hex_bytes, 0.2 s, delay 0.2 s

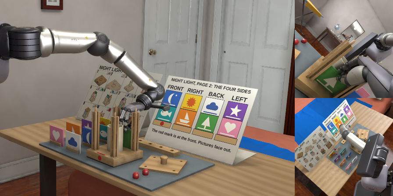R -63 417 1494, -29 91 -29, -68 -41 -60, 2, tips 12 31 105, 20 45 106, 5 46 106, -8 35 48. Base. Camera 526, 1 20 98, 100 -4 0

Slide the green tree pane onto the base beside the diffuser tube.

7FE8177A1800800800C0B7FF7AE8097FC86E7FE8008608078007F3827800800800
